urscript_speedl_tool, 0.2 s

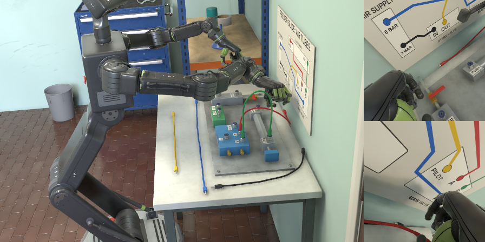R 324 834 1690, 16 88 -44, 80 -38 -47, 16, tips 17 25 107, 17 68 108, 7 44 74, -10 40 66, -21 39 59. L 173 795 2064, -4 98 -21, -99 0 15, 16, tips 17 -25 106, 17 -69 108, 6 -43 74, -10 -41 66, -22 -39 60. Base. Camera 1802, -4 46 89, 100 8 0

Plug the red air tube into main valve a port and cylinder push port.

speedl(in_tool([0.004, 0.001, 0.034, 0.00, 0.00, 0.00]), a=5) # right
rq_move(213) # right
set_thumb([0.000, 0.000, 0.000]) # right
set_index([0.000, 0.000, 0.000]) # right
set_middle([0.000, 0.000, 0.000]) # right
set_ring([0.000, 0.000, 0.000]) # right
set_little([0.000, 0.000, 0.000]) # right
speedl(in_tool([0.000, 0.000, 0.000, 0.00, 0.00, 0.00]), a=5) # left
rq_move(213) # left
set_thumb([0.000, 0.000, 0.000]) # left
set_index([0.000, 0.000, 0.000]) # left
set_middle([0.000, 0.000, 0.000]) # left
set_ring([0.000, 0.000, 0.000]) # left
set_little([0.000, 0.000, 0.000]) # left
set_base([0.000, 0.000, 0.00])
